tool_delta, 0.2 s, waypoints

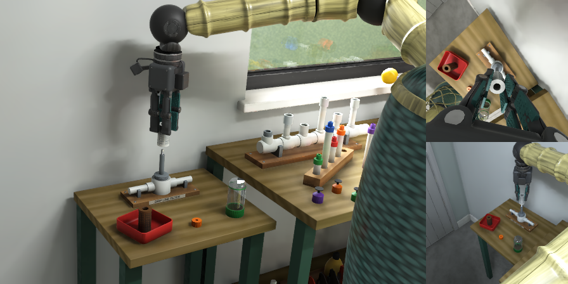R -81 460 1275, -1 100 0, 38 0 92, 25. Camera 646, 3 36 93, 100 -7 0

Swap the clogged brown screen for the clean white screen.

R500500512500500500495
